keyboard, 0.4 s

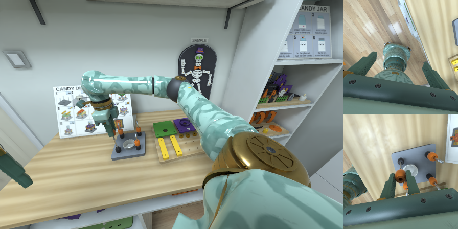R -261 328 388, 0 100 0, -18 0 98, 25. L -279 193 54, 0 100 0, 51 0 86, 110. Base. Head -60 32. Camera 478, 0 53 85, 100 0 0

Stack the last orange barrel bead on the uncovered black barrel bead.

R> f26 w1 x10
